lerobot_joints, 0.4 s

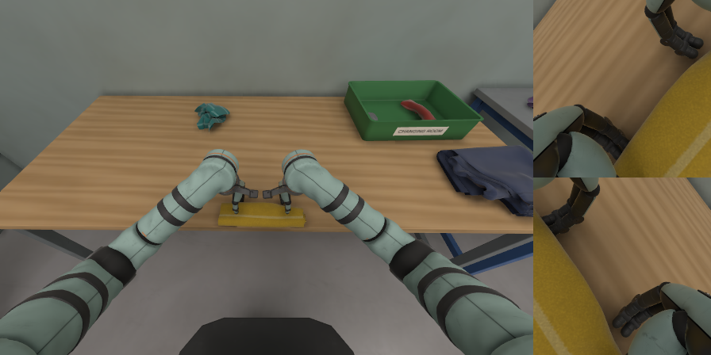R joints 46 20 -37 102 73 -127 91, 469 -56 27, -30 -4 -95, 94 14 -30, 31, tips 13 17 104, 18 61 105, 4 61 105. L joints 43 23 -34 105 74 -128 89, 469 85 26, -31 4 -95, -94 13 31, 31, tips 13 -17 104, 17 -60 105, 3 -61 105. Torso joints 225. Base. Head 0 42. Camera 152 0 544, 63 0 -77, 0 -100 0
{"right_j1.pos": 46.3, "right_j2.pos": 20.4, "right_j3.pos": -37.4, "right_j4.pos": 102.4, "right_j5.pos": 72.5, "right_j6.pos": -126.8, "right_j7.pos": 90.9, "right_grip.pos": 38, "right_thumb_x.pos": 12.6, "right_thumb_y.pos": 17.5, "right_thumb_z.pos": 104.2, "right_index_x.pos": 17.7, "right_index_y.pos": 60.7, "right_index_z.pos": 105.3, "right_middle_x.pos": 3.6, "right_middle_y.pos": 61.0, "right_middle_z.pos": 105.2, "left_j1.pos": 43.4, "left_j2.pos": 22.6, "left_j3.pos": -33.8, "left_j4.pos": 104.8, "left_j5.pos": 73.6, "left_j6.pos": -128.1, "left_j7.pos": 88.6, "left_grip.pos": 38, "left_thumb_x.pos": 12.6, "left_thumb_y.pos": -17.5, "left_thumb_z.pos": 104.4, "left_index_x.pos": 17.4, "left_index_y.pos": -60.4, "left_index_z.pos": 105.2, "left_middle_x.pos": 3.1, "left_middle_y.pos": -60.9, "left_middle_z.pos": 105.4, "t1.pos": 225.3, "forward.pos": 0.0, "left.pos": 0.0, "turn_left.pos": 0.0, "pan.pos": 0.0, "tilt.pos": 42.1}

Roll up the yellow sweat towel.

{"right_j1.pos": 47.2, "right_j2.pos": 20.4, "right_j3.pos": -36.9, "right_j4.pos": 102.2, "right_j5.pos": 73.6, "right_j6.pos": -127.7, "right_j7.pos": 91.4, "right_grip.pos": 47, "right_thumb_x.pos": 12.6, "right_thumb_y.pos": 12.0, "right_thumb_z.pos": 104.2, "right_index_x.pos": 17.7, "right_index_y.pos": 66.7, "right_index_z.pos": 105.3, "right_middle_x.pos": 3.6, "right_middle_y.pos": 67.0, "right_middle_z.pos": 105.2, "left_j1.pos": 44.5, "left_j2.pos": 22.7, "left_j3.pos": -33.2, "left_j4.pos": 103.7, "left_j5.pos": 74.3, "left_j6.pos": -128.1, "left_j7.pos": 88.0, "left_grip.pos": 41, "left_thumb_x.pos": 13.0, "left_thumb_y.pos": -16.8, "left_thumb_z.pos": 103.8, "left_index_x.pos": 17.4, "left_index_y.pos": -62.4, "left_index_z.pos": 105.2, "left_middle_x.pos": 3.1, "left_middle_y.pos": -62.9, "left_middle_z.pos": 105.4, "t1.pos": 225.3, "forward.pos": 0.0, "left.pos": -0.1, "turn_left.pos": 0.0, "pan.pos": 0.0, "tilt.pos": 42.1}
